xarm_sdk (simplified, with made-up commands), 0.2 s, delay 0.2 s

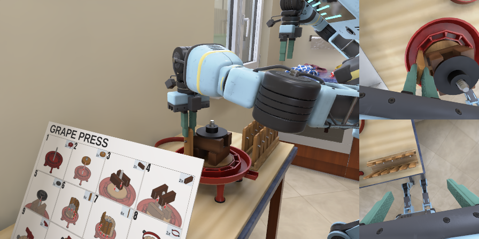R 412 -130 1175, 0 0 -100, 0 -100 0, 110. L 536 410 993, 0 0 -100, -49 -87 0, 11. Base. Camera 149 1008 1264, 55 -78 -31, -82 -57 -1
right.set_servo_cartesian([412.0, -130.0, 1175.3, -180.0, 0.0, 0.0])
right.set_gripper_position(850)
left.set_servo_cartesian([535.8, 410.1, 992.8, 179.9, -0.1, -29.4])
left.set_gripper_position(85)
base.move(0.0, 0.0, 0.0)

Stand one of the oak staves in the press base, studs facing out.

right.set_servo_cartesian([412.1, -130.1, 1175.3, -180.0, 0.0, 0.0])
left.set_servo_cartesian([535.8, 410.4, 972.9, 179.9, -0.2, -29.3])
left.set_gripper_position(0)
base.move(-0.1, 0.1, 0.0)
